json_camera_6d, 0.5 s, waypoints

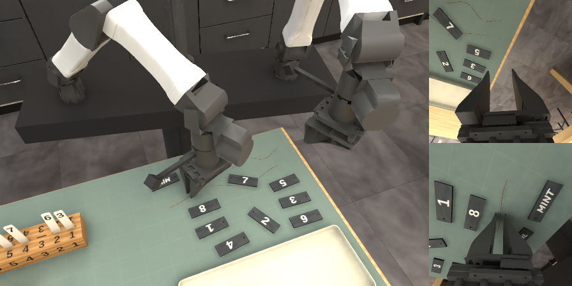R -54 112 765, -1 66 75, -62 -60 52, 13. L 212 -21 727, 0 64 77, 66 -58 49, 40. Camera 666, 0 -65 -76
{"right": {"position": [-0.054, 0.112, 0.765], "rotation": [-0.788, 0.458, -0.411, -0.616, -0.596, 0.516], "gripper": 0.013}, "left": {"position": [0.212, -0.021, 0.727], "rotation": [-0.752, -0.507, 0.421, 0.659, -0.575, 0.485], "gripper": 0.040}}

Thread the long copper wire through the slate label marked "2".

{"right": {"position": [-0.054, 0.113, 0.766], "rotation": [-0.788, 0.457, -0.414, -0.616, -0.595, 0.517], "gripper": 0.000}, "left": {"position": [0.212, -0.021, 0.726], "rotation": [-0.752, -0.507, 0.421, 0.659, -0.575, 0.485], "gripper": 0.040}}
